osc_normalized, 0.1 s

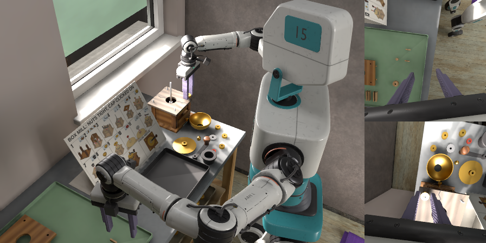R 465 -415 131, 0 0 -100, 28 96 0, 31. L 470 400 227, 0 0 -100, -100 3 0, 64. Base. Camera 137 1009 1215, 18 -74 -65, -97 -24 0

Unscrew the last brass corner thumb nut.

[0.000, 0.000, 0.000, 0.000, 0.000, -0.358, 0.51, 0.000, 0.000, 0.000, 0.000, 0.000, 0.000, 0.00, 0.000, 0.000, 0.000]
